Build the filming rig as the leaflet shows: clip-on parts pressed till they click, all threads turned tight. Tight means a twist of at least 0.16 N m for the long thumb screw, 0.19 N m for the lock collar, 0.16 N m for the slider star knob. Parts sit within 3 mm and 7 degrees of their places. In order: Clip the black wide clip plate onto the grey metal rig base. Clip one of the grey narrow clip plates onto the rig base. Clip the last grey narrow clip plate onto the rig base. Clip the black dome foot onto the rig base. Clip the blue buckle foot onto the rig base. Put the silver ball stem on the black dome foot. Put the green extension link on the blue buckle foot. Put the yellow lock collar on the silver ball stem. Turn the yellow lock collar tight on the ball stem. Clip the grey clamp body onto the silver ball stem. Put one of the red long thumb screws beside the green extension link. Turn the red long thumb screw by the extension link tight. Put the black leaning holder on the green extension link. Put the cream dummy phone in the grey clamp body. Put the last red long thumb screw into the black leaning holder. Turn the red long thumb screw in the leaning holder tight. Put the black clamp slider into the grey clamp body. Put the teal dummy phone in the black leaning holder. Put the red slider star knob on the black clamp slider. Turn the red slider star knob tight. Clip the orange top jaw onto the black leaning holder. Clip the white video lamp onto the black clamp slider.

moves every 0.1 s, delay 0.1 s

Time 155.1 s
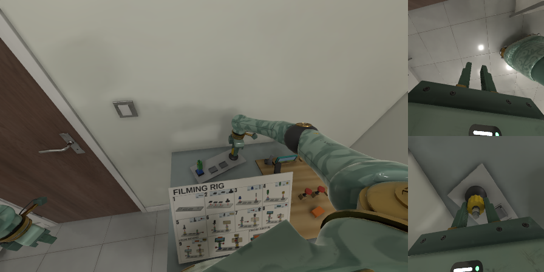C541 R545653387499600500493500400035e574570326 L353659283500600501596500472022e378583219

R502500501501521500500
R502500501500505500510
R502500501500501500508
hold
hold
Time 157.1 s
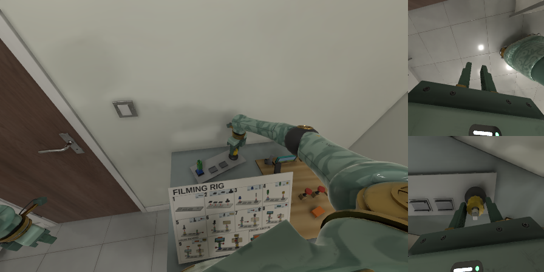C541 R545653387499600501570500572043e574571325 L353659283500600501596500472022e378583218

R501500500500443500500
R500500500500457500500
R500500500500480500500
hold
hold
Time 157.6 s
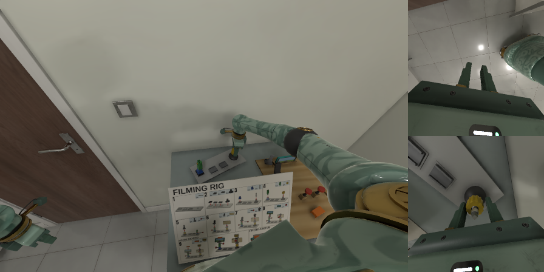C541 R545653387499600500504500600043e574573325 L353659283500600501596500472022e378582218

R500499499500500500487
hold
hold
R501499501500500499493
R501499501501504499500
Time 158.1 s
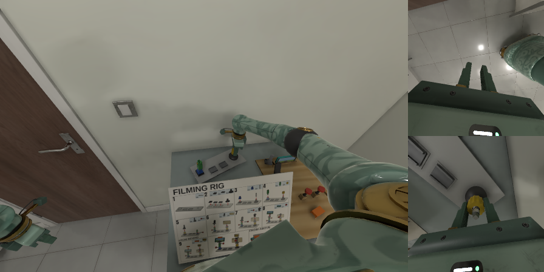C541 R545653387499600500504500600034e574573325 L353659283500600501596500472022e378582218

R501500501501523500500
R501500501500542500504
R501500501500550500500e500496502
R501500501501552500500
R501500501500553500500
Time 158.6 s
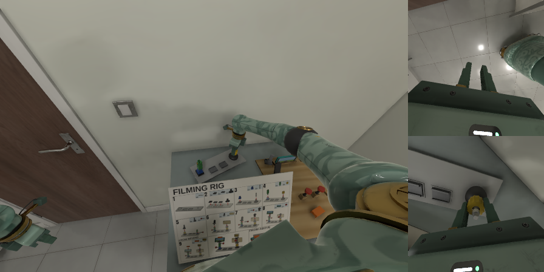C541 R545653387499600500561501579034e574572325 L353659283500600501596500472022e378582219

R501500501500552500500
R501500501500552499500
R501500501500553500500
R501500501500553500500
R501500501500552499500e499496502
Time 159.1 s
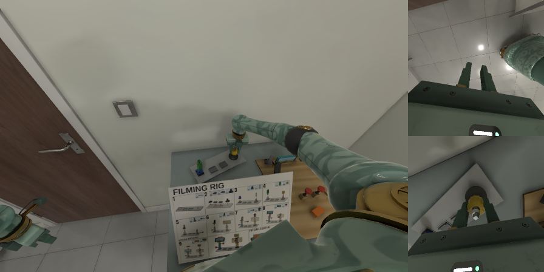C541 R545653387499600500600501492034e574571325 L353659283500600501596500472022e378582218

R501500501500552499500
R501500501500553500500
R502500501500553500500
R502500501500550500500
R501500501500532500500
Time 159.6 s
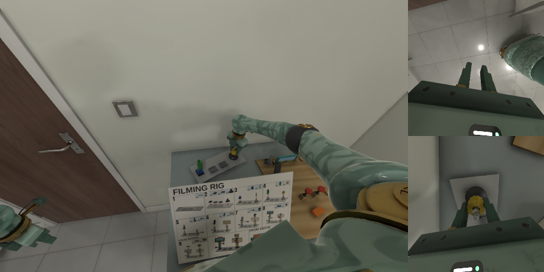C541 R545652387499600500550501414036e574570326 L353659283500600501596500472022e378582218

R500499501500513500490
R500499500500504500490
hold
hold
hold
R500499500500501500512
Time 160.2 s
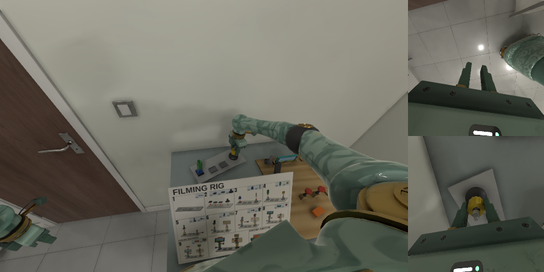C541 R545652387499600500533501406035e574570326 L353659283500600501596500472022e378582218

hold
R500500500
hold
hold
hold
R500489499
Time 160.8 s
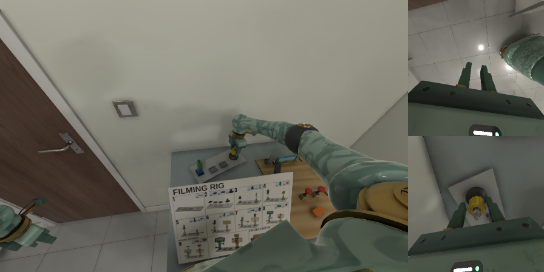C541 R545652387499600500533501405047e574570326 L353659283500600501596500472022e378582218

R500479499
R501475500
R501474500500501500500
R502473499500503500500e512483501
R508473497500506500500
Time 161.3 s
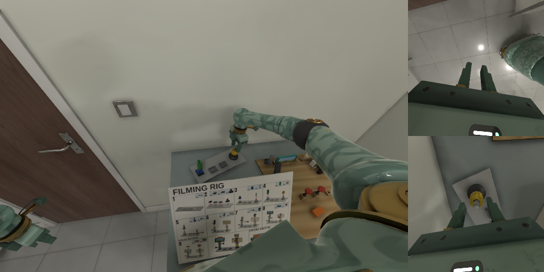C541 R545642387499600501532501405047e579565326 L353659283500600501596500472022e378582218

R526482492499511500500
R544492487499516500500
R554497484500518500500
R556499483500518500473
R556499483500518500500
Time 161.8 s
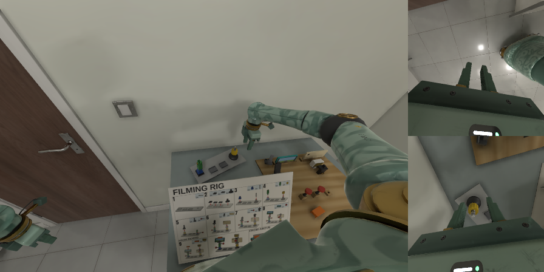C541 R562634382500600501509501400047e595558320 L353659283500600501596500472022e378582218

R555499484500518500500
R551500486500516500500
R544503488499513500500
R528510493499508500500
R513515497500503499500
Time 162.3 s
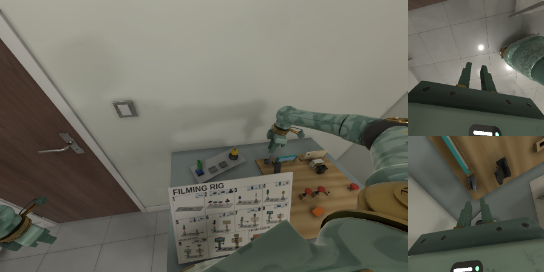C541 R591635374499600501478501402020e610553309 L353659283500600501596500472022e378582218

R504511499
hold
hold
hold
hold
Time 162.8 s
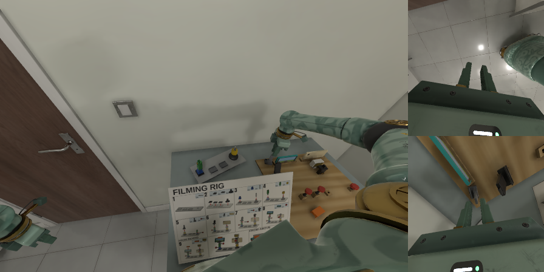C541 R594639373500600501475501403020e610555308 L353659283500600501596500472022e378582218

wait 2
R499507500500498501500
R498515501500497501500
R498518501500498501500
R500517501
R500517500
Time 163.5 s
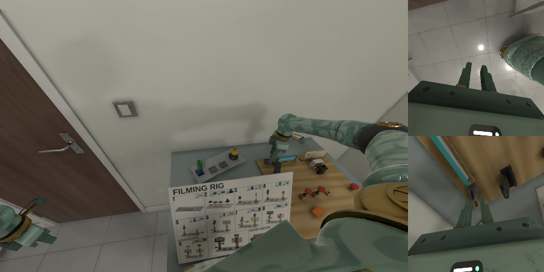C541 R593645373499600501478500402020e608557310 L353659283500600501596500472022e378582218

R500515500
R500509499
hold
R500500500
hold
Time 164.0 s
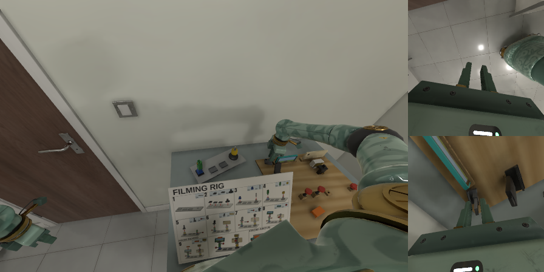C541 R594651373499600501478500402020e606561311 L353659283500600501596500472022e378582218

R500499500500500500480
hold
hold
hold
hold
hold
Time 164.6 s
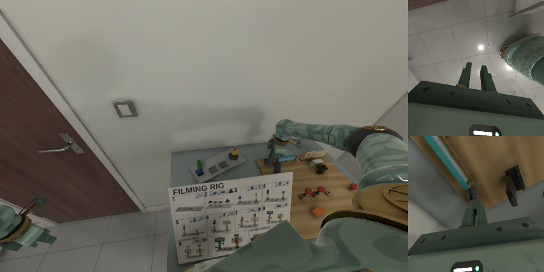C541 R594651374499600501478500402005e606561311 L353659283500600501596500472022e378582218

R500488500500499500500
R498477500501497500500
R490471501500488500500
R479471504500477500500
R468476507500472500500
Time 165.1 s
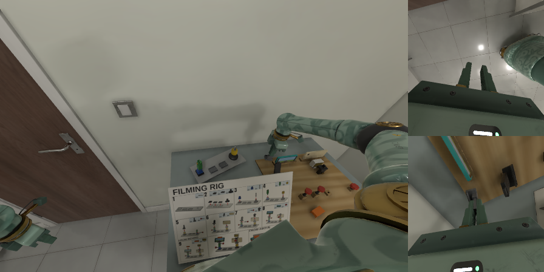C541 R590641374499600501492501400005e608557310 L353659283500600501596500472022e378582219

R459481509500470500500
R456483510500470500500e483499516
R456483510500472500500
R454483510499481500500
R452483509499492500500
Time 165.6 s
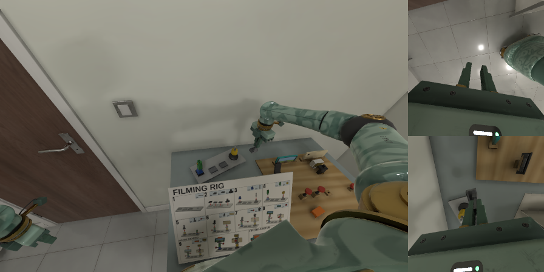C541 R568630379499600501544502410005e602556316 L353659283500600501596500472022e378582218

R454484509
R461487508
R473497506
R484505504
R493506501
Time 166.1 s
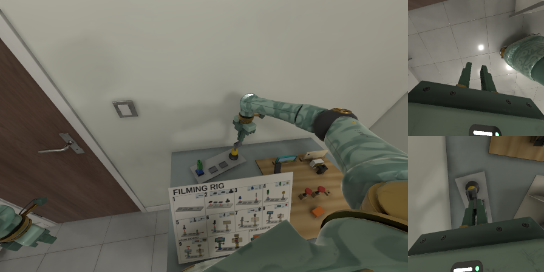C541 R547625384499600500547501412005e589556325 L353659283500600501596500472022e378582218

hold
hold
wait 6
R500499500
hold
R499500499501500500500
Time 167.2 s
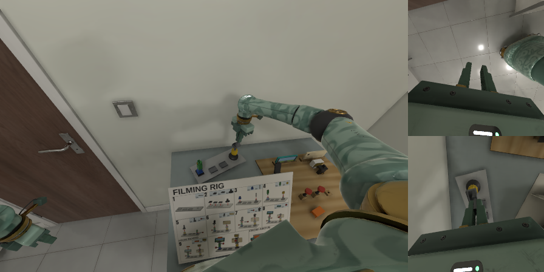C541 R546626384499600500547501412005e587557325 L353659283500600501596500472022e378582218

R499503499
R500504499
R500504500
R500504500
R500504500
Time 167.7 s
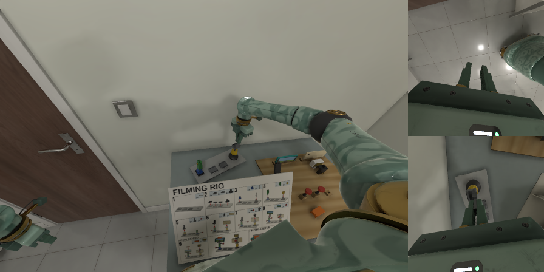C541 R546628384499600501547501412005e587558325 L353659283500600501596500472022e378582218

R501504500
R501505500
R500504499
hold
hold
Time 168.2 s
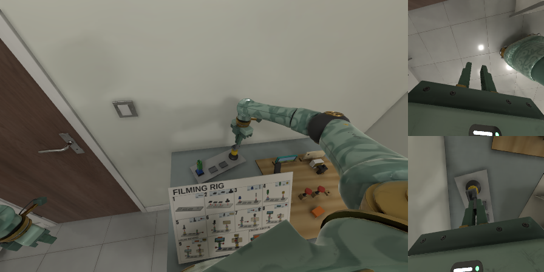C541 R546630384499600501547502412005e586559325 L353659283500600501596500472022e378582218

hold
R500503500
R500506500
R500508500
R500510500
R500511500
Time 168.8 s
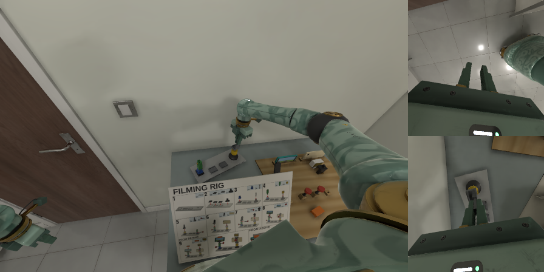C541 R546631385499600501547502412005e586559326 L353659284500600501596500472022e378583219

R500511500
hold
hold
R501506500
R501501500
hold
